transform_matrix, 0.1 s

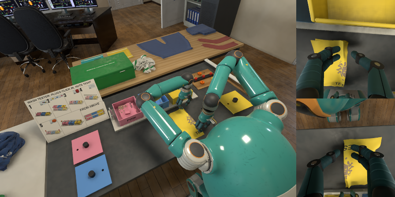R 250 9 56, -1 1 -100, 1 100 1, 26, tips 0 -22 146, 12 21 147, -12 21 147. L 454 4 55, 0 0 -100, -1 -100 0, 26, tips 0 22 145, 12 -21 147, -12 -21 147. Base. Camera -93 468 850, 66 -25 -71, -43 -90 -9
right matrix: -1.000 0.006 -0.008 0.250 0.006 1.000 0.007 0.009 0.009 0.007 -1.000 0.056; gripper: 0.026; thumb: 0.000 -0.022 0.146; index: 0.012 0.021 0.147; middle: -0.012 0.021 0.147
left matrix: 1.000 -0.006 -0.001 0.454 -0.006 -1.000 0.000 0.004 -0.001 0.000 -1.000 0.055; gripper: 0.026; thumb: 0.000 0.022 0.145; index: 0.012 -0.021 0.147; middle: -0.012 -0.021 0.147
base: 0.000 0.000 0.000

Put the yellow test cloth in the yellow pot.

right matrix: -1.000 -0.003 -0.011 0.250 -0.003 1.000 0.002 0.009 0.011 0.002 -1.000 0.056
left matrix: 1.000 0.003 -0.001 0.454 0.003 -1.000 0.000 0.005 -0.001 0.000 -1.000 0.055; gripper: 0.027; thumb: 0.000 0.023 0.145
